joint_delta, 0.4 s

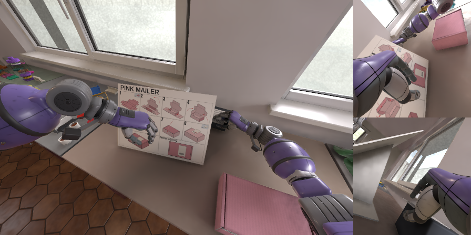R joints 60 29 -23 56 133 -60 -99, 622 -157 878, 41 71 -58, 29 50 82, 19, tips 15 23 124, 15 71 126, 6 44 74, -10 40 66. L joints 87 71 -60 129 95 -56 -17, 399 140 978, 3 -8 -100, -35 93 -9, 21, tips 15 -29 124, 21 -64 126, 4 -64 125, -12 -65 122. Torso joints 419. Base. Head 6 43. Camera 173 9 1306, 73 7 -68, 10 -100 0

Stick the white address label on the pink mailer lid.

R499501501501500500500492t500505500i500494500m500500500r500500500 L500500500500500500500501t500500500i500500500m500500500r500500500 B500500500 E500500
